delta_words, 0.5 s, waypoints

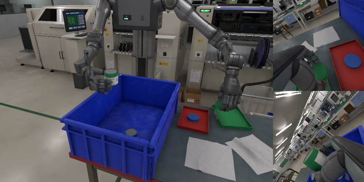R -116 324 769, 97 6 -23, -23 5 -97, 54, tips 18 25 148, 24 97 149, 4 97 149, -15 92 145, -33 104 131. L 472 514 860, -13 98 13, 11 -11 99, 57, tips 18 -24 147, 25 -97 149, 5 -99 149, -15 -91 145, -33 -94 130. Camera 1402, 0 45 89, 100 0 0

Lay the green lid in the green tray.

R up 1 tipnear 1 close 14t503536489i500477496m501485496r500500500l500502499 L right 82 down 48 away 28 tipnear 7 cw 3 tipright 7 close 15t502462488i499524496m500515497r500499500l500500500
